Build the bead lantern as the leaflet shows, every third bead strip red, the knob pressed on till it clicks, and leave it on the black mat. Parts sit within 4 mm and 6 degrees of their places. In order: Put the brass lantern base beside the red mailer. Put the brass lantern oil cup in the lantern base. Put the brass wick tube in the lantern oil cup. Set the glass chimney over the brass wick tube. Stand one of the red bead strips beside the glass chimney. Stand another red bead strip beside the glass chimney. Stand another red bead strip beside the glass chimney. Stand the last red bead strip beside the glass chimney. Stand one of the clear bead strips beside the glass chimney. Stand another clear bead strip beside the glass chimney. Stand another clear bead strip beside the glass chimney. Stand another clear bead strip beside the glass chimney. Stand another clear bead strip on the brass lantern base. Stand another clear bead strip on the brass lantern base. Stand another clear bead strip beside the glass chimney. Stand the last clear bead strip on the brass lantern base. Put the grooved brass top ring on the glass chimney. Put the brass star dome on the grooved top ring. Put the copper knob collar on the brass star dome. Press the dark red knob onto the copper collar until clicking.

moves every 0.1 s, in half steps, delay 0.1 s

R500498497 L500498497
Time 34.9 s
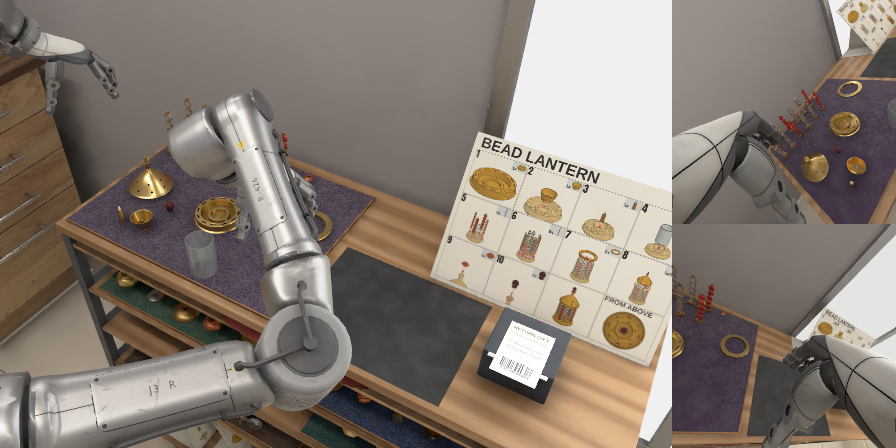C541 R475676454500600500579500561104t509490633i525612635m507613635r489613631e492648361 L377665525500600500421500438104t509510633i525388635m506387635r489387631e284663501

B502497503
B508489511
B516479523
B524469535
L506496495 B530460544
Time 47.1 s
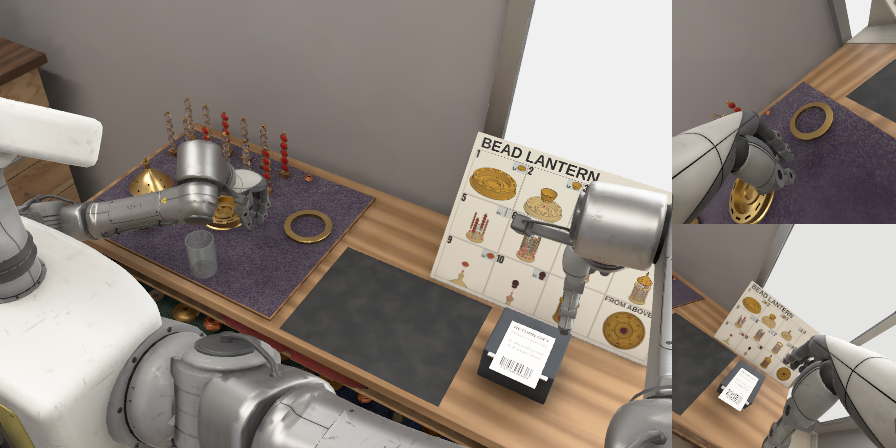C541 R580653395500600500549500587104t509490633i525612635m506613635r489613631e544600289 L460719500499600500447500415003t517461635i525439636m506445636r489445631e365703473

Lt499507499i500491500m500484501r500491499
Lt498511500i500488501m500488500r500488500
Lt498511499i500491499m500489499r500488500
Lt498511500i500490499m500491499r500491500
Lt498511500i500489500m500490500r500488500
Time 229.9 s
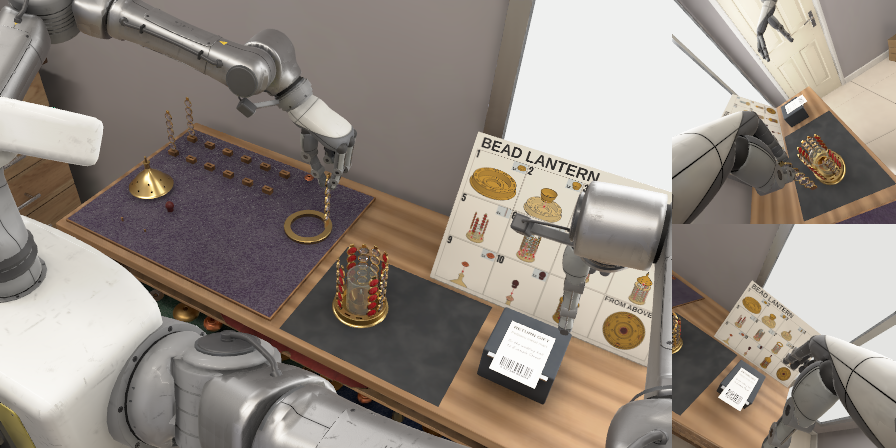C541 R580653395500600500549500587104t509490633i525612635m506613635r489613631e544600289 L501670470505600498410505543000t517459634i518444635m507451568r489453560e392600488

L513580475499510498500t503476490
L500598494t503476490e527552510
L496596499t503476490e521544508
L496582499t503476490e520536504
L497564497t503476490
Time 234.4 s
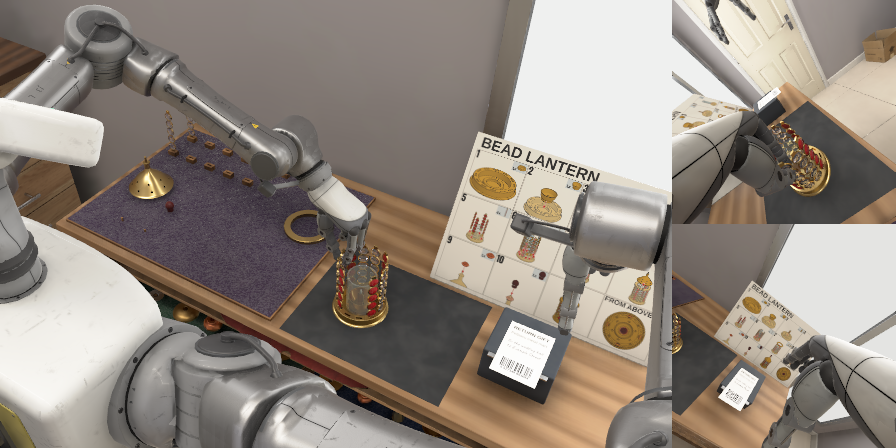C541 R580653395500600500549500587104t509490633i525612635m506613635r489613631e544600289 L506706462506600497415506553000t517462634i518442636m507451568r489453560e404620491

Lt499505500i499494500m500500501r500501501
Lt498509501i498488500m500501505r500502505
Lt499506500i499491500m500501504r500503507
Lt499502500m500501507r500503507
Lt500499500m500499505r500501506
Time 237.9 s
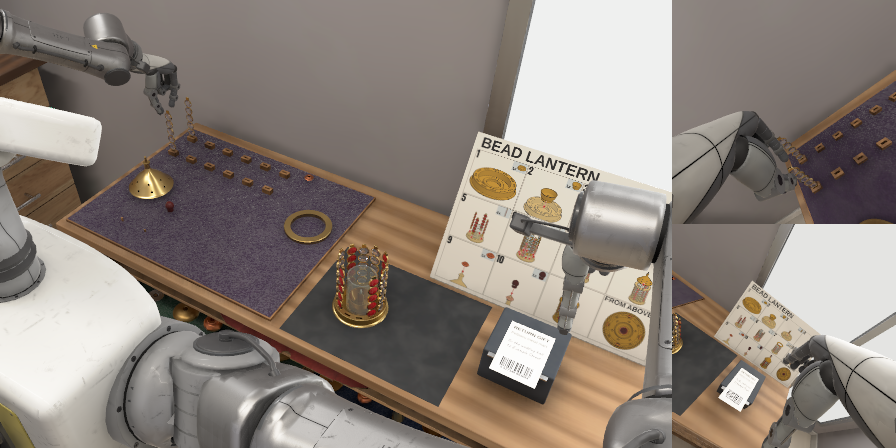C541 R580653395500600500549500587104t509490633i525612635m506613635r489613631e544600289 L403698575500600499450499414009t516467634i517431635m507453580r489457571e341610488

L501532497502500499500
L501518496
hold
hold
L499500498
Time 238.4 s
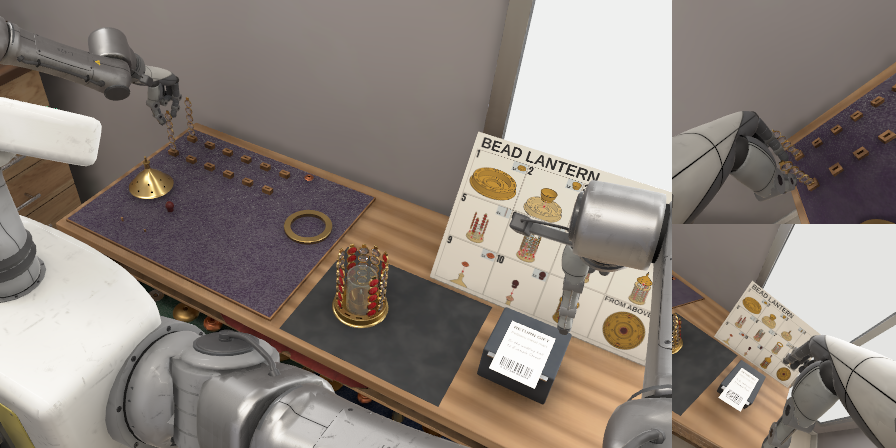C541 R580653395500600500549500587104t509490633i525612635m506613635r489613631e544600289 L403704575500600500450500413009t516467634i517431635m507453580r489457571e342614489

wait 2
Lt500501500i500499500
Lt501497500i500502500
Lt501496500i500503500
hold
Lt500497500i500503500
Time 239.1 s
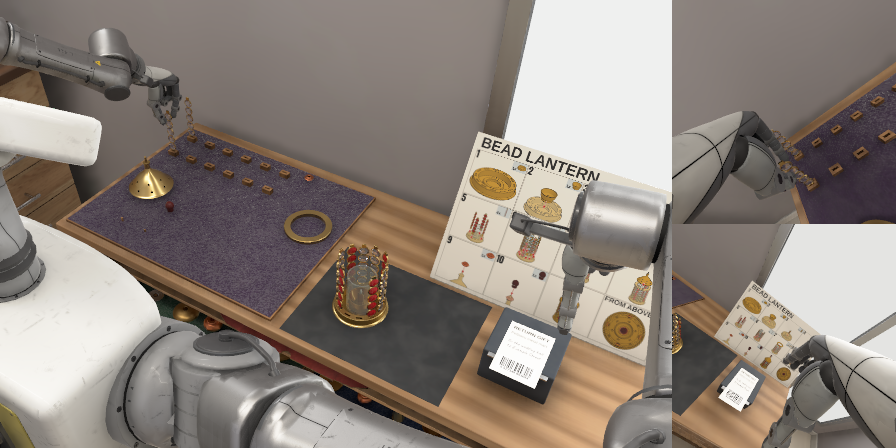C541 R580653395500600500549500587104t509490633i525612635m506613635r489613631e544600289 L403704575500600500450500413006t516465634i517433635m507453580r489457571e342614489

Lt500497500i500503500
Lt500497500i500503500
Lt500497500i500504500
Lt500497500i500504500
Lt500497500i500504500
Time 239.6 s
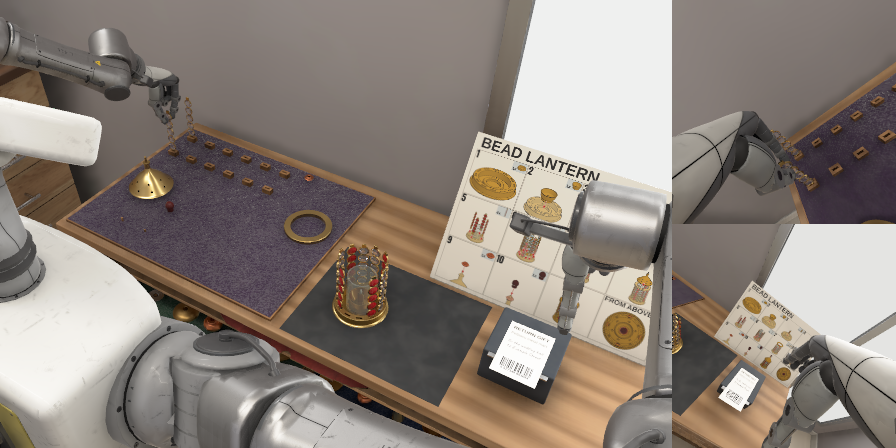C541 R580653395500600500549500587104t509490633i525612635m506613635r489613631e544600289 L403704575500600500450500413000t517460634i517437635m507453580r489457571e342614489

Lt500497500i500504500
Lt500500501i500501500
Lt501491497i502509497m500500499r500500499
Lt502481492i503518492m500500497r500500497
Lt503475489i505523489m500500496
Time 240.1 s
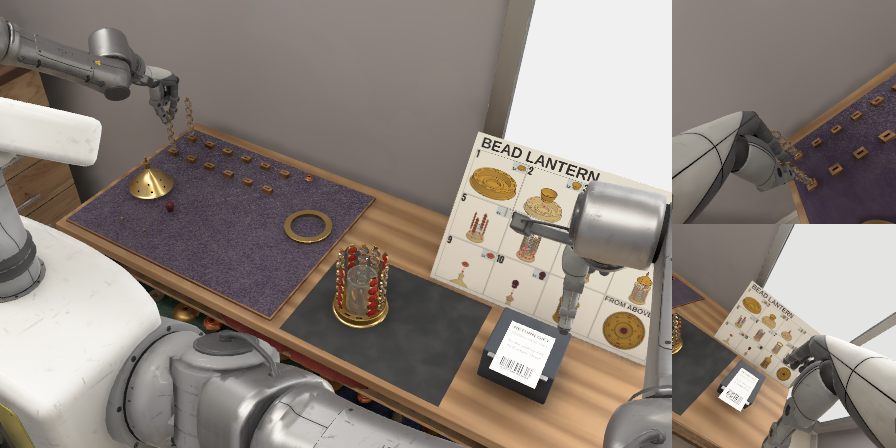C541 R580653395500600500549500587104t509490633i525612635m506613635r489613631e544600289 L403704575500600500450500413000t517458634i518440635m507453579r489457571e342614489

L499490498t502477489r500500497
L499478498t502476490i504523490m500500497r500500497
L499466498t502476490m500500497r500500497
L499462496t502476490i504523489m500500497r500500497e503480495
L499470496t502477490m500500497r500499497e505482496
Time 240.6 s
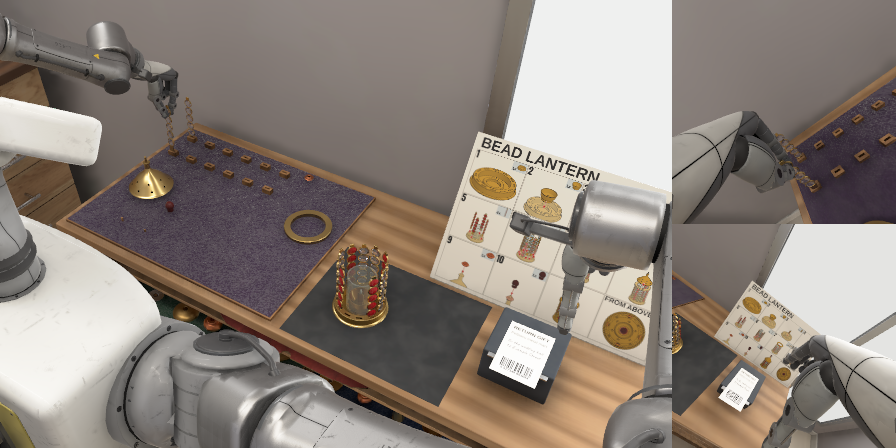C541 R580653395500600500549500587104t509490633i525612635m506613635r489613631e544600289 L403700575500600500450500413000t517457634i519441635m507453574r489456566e341612489

Lt503477490m500500497r500499497
L497496499t502477490m500500497r500499497
Lt503477490m500500497r500499498
Lt503477490m500499498
L508496487500498500500t503477490m500499498r500498499
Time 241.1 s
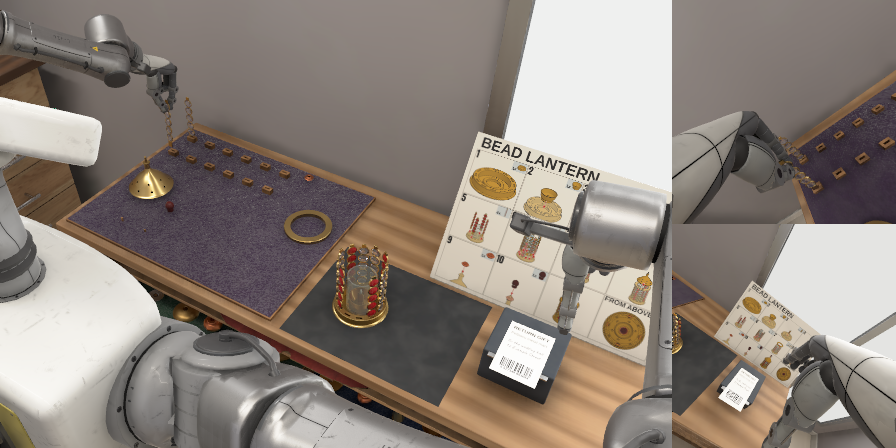C541 R580653395500600500549500587104t509490633i525612635m506613635r489613631e544600289 L403697575500600500450500413000t517457634i520441635m507453569r489455561e341610488

L522490470502496499500t503477490m500499499
L543484446502494499500t503477490m500499499
L561478423502490499500t503477490
L577476407502488499500
L583476399501488497500e508488499
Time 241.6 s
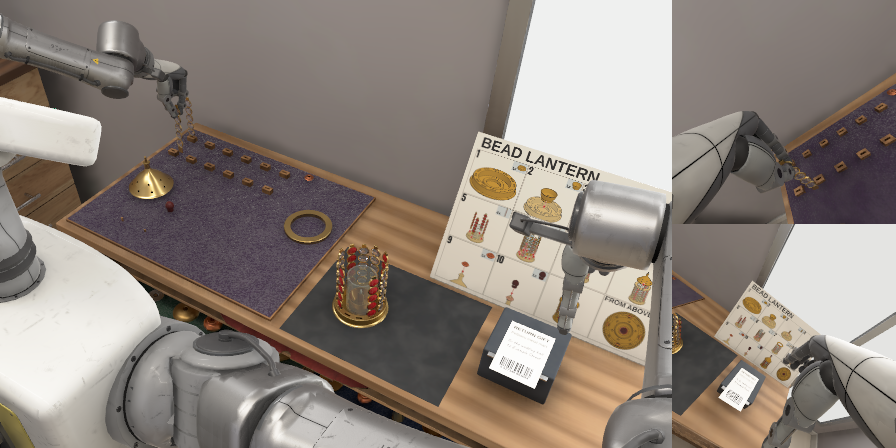C541 R580653395500600500549500587104t509490633i525612635m506613635r489613631e544600289 L413694563500600501455501411000t517457634i520441635m507451568r489453560e339608486

L584476398501488497500e522484503
L584474398499488498500e536482507
L584474398500488500500e546482510
L584474397500488500500e559480512
L584474397500488500500e571478512
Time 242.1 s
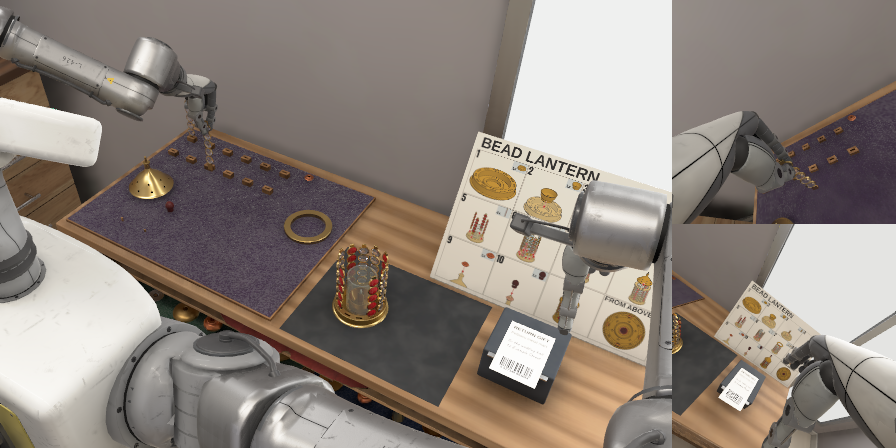C541 R580653395500600500549500587104t509490633i525612635m506613635r489613631e544600289 L435688537501600504465504406000t517457634i520441635m507451568r489453560e344604487

L584474397500488500500e582476511
L584474398500488500500e595476509
L584476398500488500500e602472504
L584474398501488502500e611470497
L583474399503488501500e617470491
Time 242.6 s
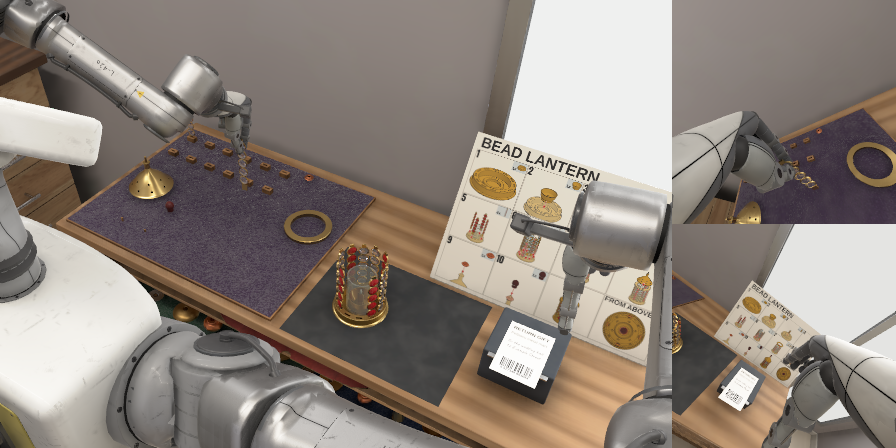C541 R580653395500600500549500587104t509490633i525612635m506613635r489613631e544600289 L457681512502600505476506403000t517457634i520441635m507451568r489453560e364598489

L582474397503486501500e621472483
L582474397502486499500e624472474
L583474399500488500500e623474464
L583472399500488500500t506477490e623474453
L583472399503488501500e621478445
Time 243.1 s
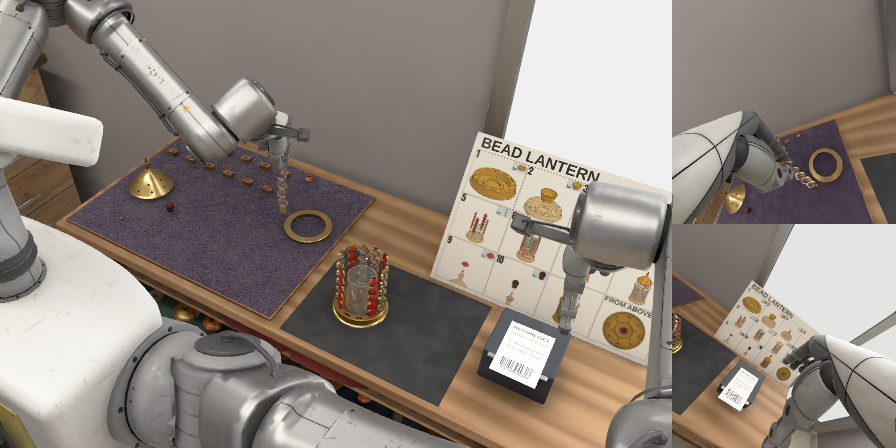C541 R580653395500600500549500587104t509490633i525612635m506613635r489613631e544600289 L479675486501600507487507401000t517457634i520441635m507451568r489453560e393590484

L583472399503488501500e620482437
L583474399502488499500t506477490e614488431
L583476399502488499500t506477490
L582484397502488499500t506477490
L583490399502488499500t506477490
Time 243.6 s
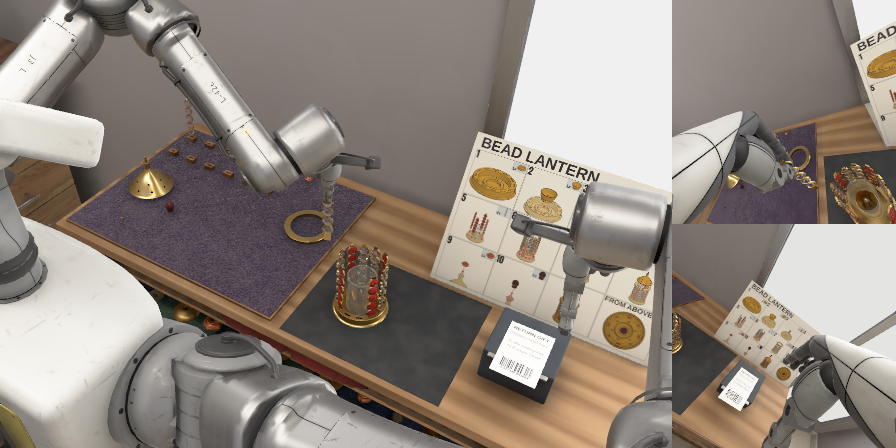C541 R580653395500600500549500587104t509490633i525612635m506613635r489613631e545600289 L500669460500600509499509400000t517457634i520441635m507451568r489453560e423586467

L569518416502490499500t507477490
L544558443502494499500t507477490e574542448
L520590472500496500500t507477490
L504600492t507476490
L496592501499500498500t507476490
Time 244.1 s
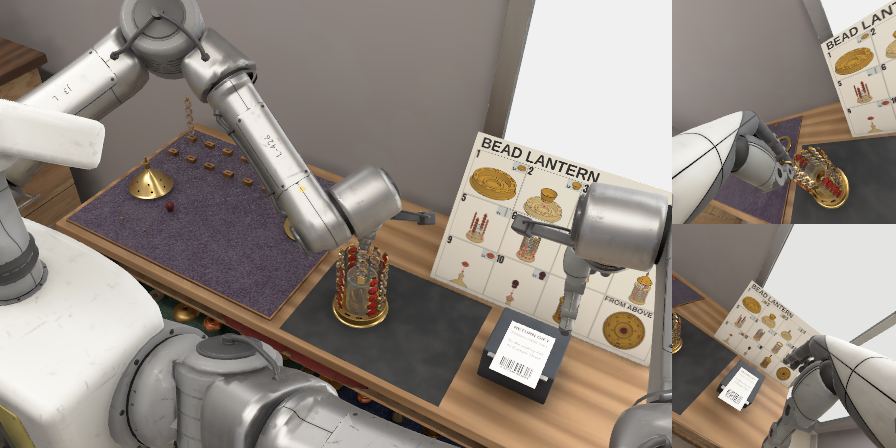C541 R580653394500600500549500587104t509490633i525612635m506613635r489613631e545601289 L514681445498599510506511401000t517457634i520441635m507451568r489453560e444594452

L496578499t507477490
L497560499t507477490
L497544497t508477490
L497530499t508477490
L496520499t508477490
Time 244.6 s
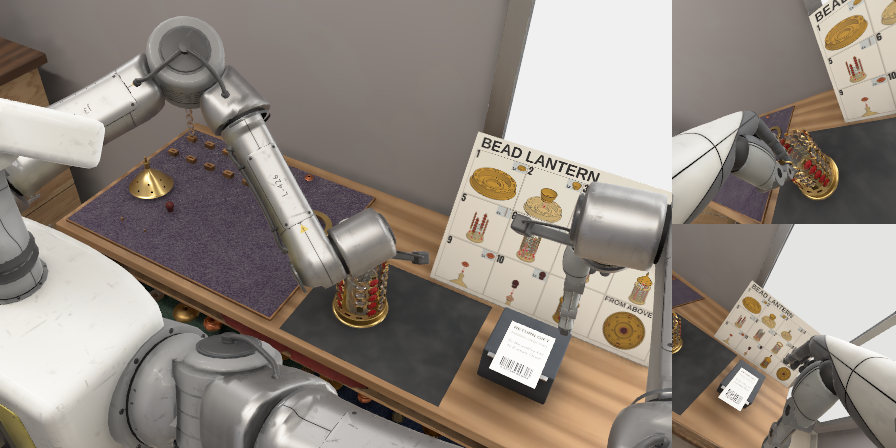C541 R580653394500600500549500587104t509490633i525612635m506613635r489613631e545600289 L514699445499599511506511401000t517457634i520441635m507451568r489453560e449606453

L496510501t508477490e506506494
Lt508477490
L497498499t508477490
L497498499t508477490
Lt509477490
Lt509476490
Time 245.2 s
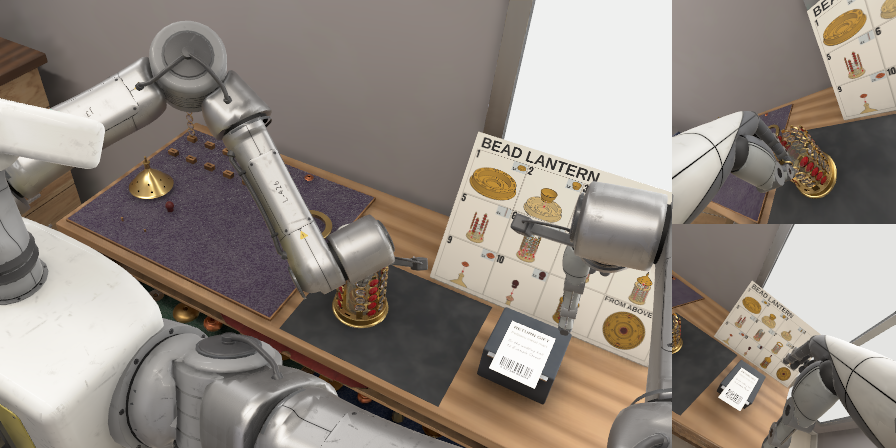C541 R580653394500600500549500587104t509490633i525612635m506613635r489613631e545601289 L514701445499599510506510401000t517457634i520441635m507451568r489453560e450607453

Lt509476490
Lt509477490
Lt509477490
Lt509477490
Lt509477490
Lt510477490
Lt510477490
L496498501t510477490
Lt510477490
Lt510477490
Lt510477490
Lt510477489
Lt511477489
L497498499500498500500t511477490
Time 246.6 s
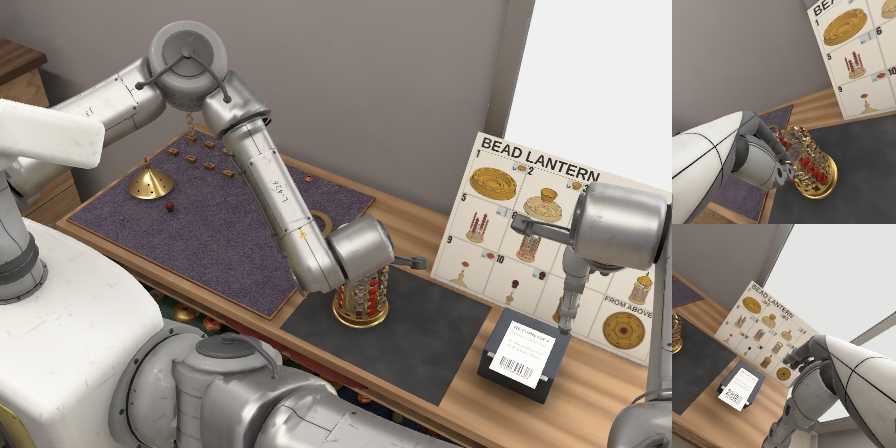C541 R580653395500600500549500587104t509490633i525612635m506613635r489613631e545601289 L514701445499599510506510401000t517457634i520441635m507451568r489453560e449607453

L497500497500496500500t511477490i503524489
L497504497t511477490
L496506499t511477490i503523489
L496508501t511477490i504522490
L496508499t511477490
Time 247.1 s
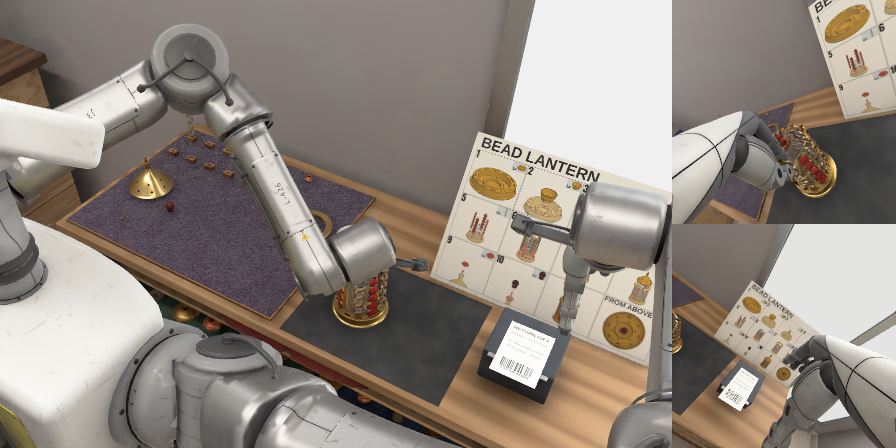C541 R580653395500600500549500587104t509490633i525612635m506613635r489613631e545601289 L513702445498599510507510401000t517457633i518441635m507451568r489453560e450608453

Lt511477490i504523489
Lt511478490i503524488
Lt511477490i504523489
Lt511477490i504522490
Lt511477490
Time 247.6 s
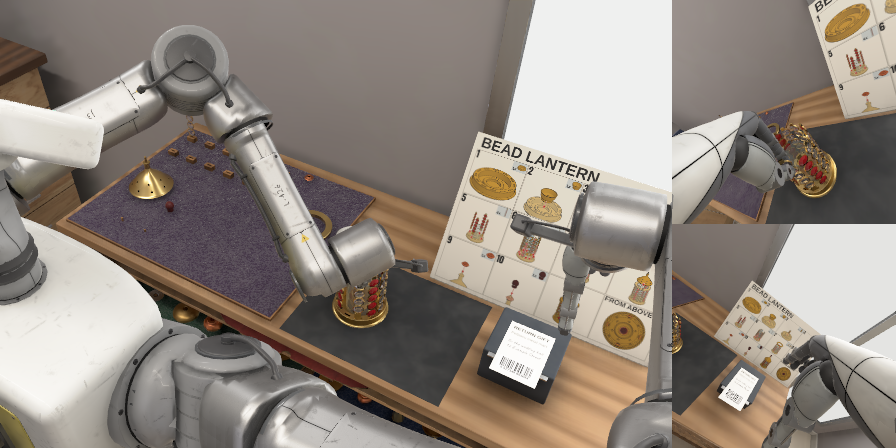C541 R580653394500600500549500587104t509490633i525612635m506613635r489613631e545601289 L513702445499599511507511401000t517456633i517441635m507451568r489453560e450609453

L497498499t511478490
L497494499t511478490i504524489
L497492499t511478490
L497490499t511477490
L496492499t511477490i504523489
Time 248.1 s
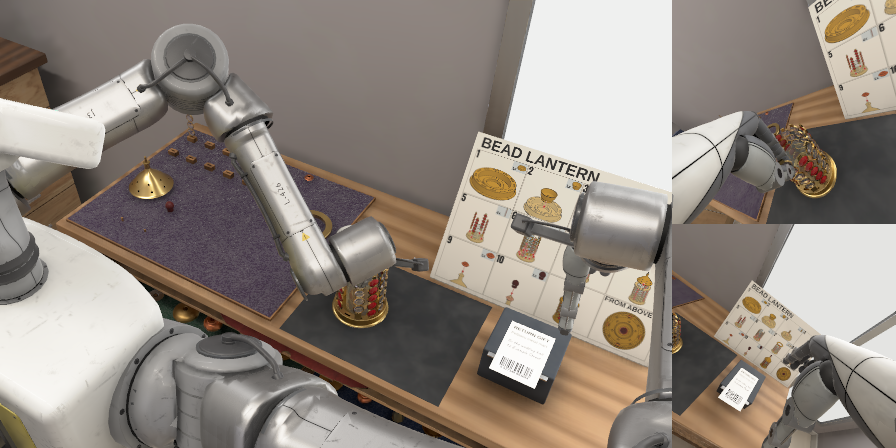C541 R580653395500600500549500587104t509490633i525612635m506613635r489613631e545601289 L514702445499599510507510401000t517456633i517441635m507451568r489453560e450608453

Lt511478490
Lt511478490
Lt511478490i503524488
Lt511478490i502525488
Lt511478490i503524488
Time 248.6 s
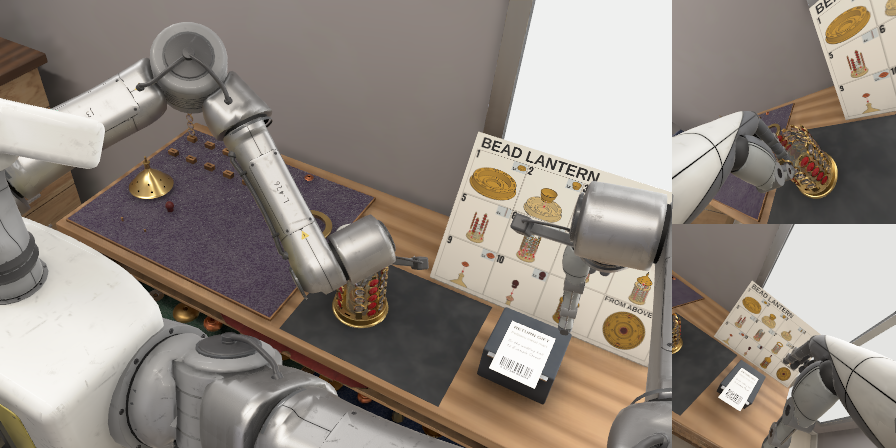C541 R580653395500600500549500587104t509490633i525612635m506613635r489613631e545601289 L513701445499599510507510401000t517456633i518441635m507451568r489453560e450608453

Lt511477490i504523489
Lt511477490
Lt511477490
L497498499504502499500t511478490
L499498496506504498500t511478490
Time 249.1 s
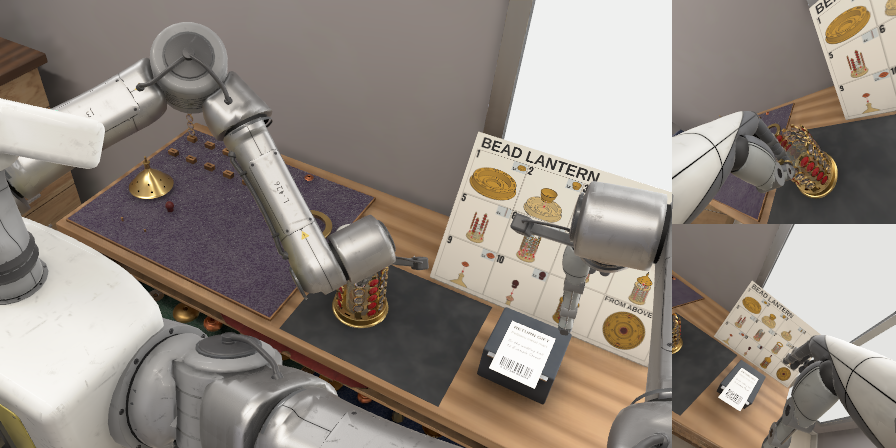C541 R580653395500600500549500587104t509490633i525612635m506613635r489613631e545601289 L513701445499599510507511401000t517456633i518441635m507451568r489453560e450608453

L499498496506506498500t511478490
Lt511478490
L497498499502502499500t511478490
Lt511478490
Lt511478490
Lt511478490
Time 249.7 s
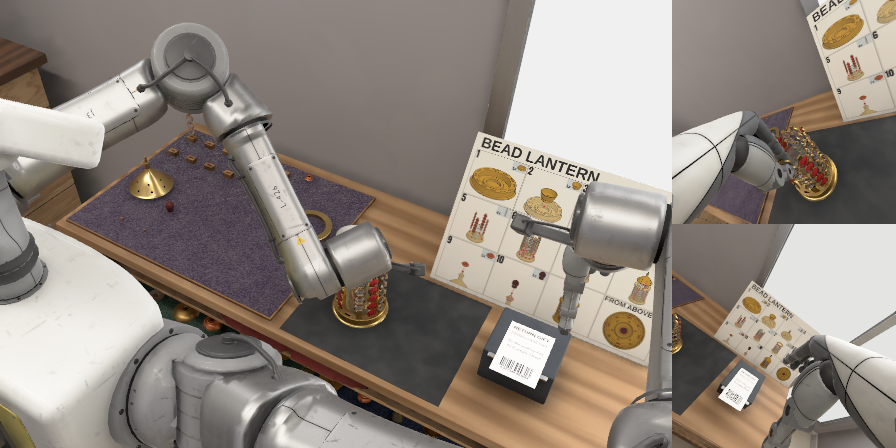C541 R580653395500600500549500587104t509490633i525612635m506613635r489613631e545601289 L514701445500599514504514401000t517456633i518441635m507451568r489453560e450607452

Lt511478490
Lt511478490
Lt511478490
Lt511478490
L497498499500502500500t511478490
L497498499500510500500t511478490
L497500499500516500500t511478490
L496502499t511478490
L496506499t511478490
L497508499t511478490
